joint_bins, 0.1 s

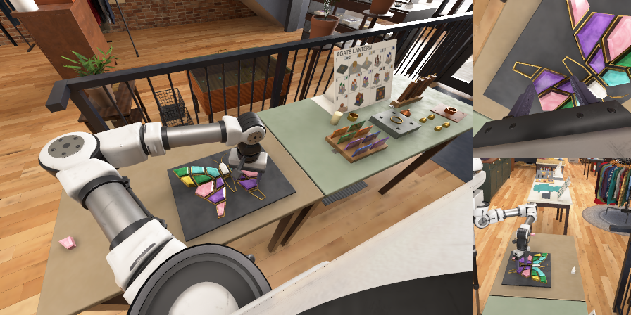R joints -32 96 91 130 86 85 116, 546 -202 53, 0 0 -100, 56 83 0, 70. Torso joints 627. Base. Camera 240 -31 574, 59 -26 -76, -40 -92 0

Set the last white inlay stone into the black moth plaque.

126 128 128 115 127 129 137 186 128 128 128 128
